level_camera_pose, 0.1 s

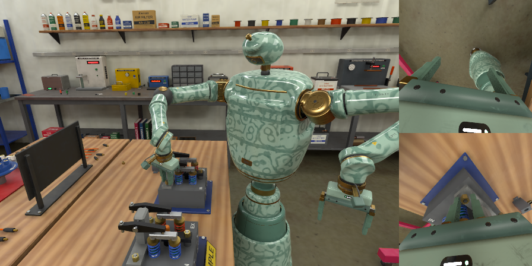R -142 533 880, 2 98 22, -83 -11 55, 24. L 432 525 606, 0 100 0, -85 -1 53, 110. Base. Camera 661, 0 35 94, 100 1 0
R464633470502598522417489555024 L608631402500600500415499553110 B500500500

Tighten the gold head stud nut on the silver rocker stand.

R465633470502598522400500509024
